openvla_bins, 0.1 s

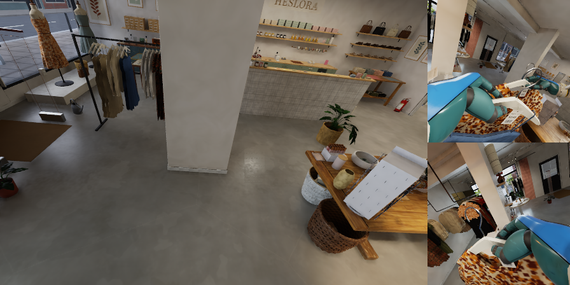R 1510 673 61, -25 86 -45, -97 -22 12, 7, tips 16 43 121, 20 65 125, 4 66 124. L 1570 802 -95, 16 -19 97, 97 22 -11, 0, tips 14 -37 123, 21 -54 125, 2 -50 123. Base. Camera 2126, 11 -79 -61

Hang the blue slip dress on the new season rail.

128 128 128 128 128 128 0 128 128 128 128 128 128 128 128 128 128 128 128 128 128 128 0 128 128 128 128 128 128 128 128 128 133 104 126
